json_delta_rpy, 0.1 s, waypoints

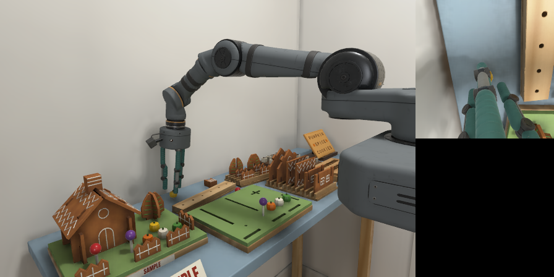R 729 58 48, 8 6 -100, -76 -65 -10, 40. Base. Camera -9 572 381, 72 -66 -19, -68 -73 -4

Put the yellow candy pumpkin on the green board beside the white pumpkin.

{"arm": {"position": {"x": 1.2, "y": 1.4, "z": -21.7}, "rotation": {"roll": -0.2, "pitch": 0.1, "yaw": 0.3}}, "base": {"forward": -0.1, "left": 0.0, "turn_left": 0.0}}
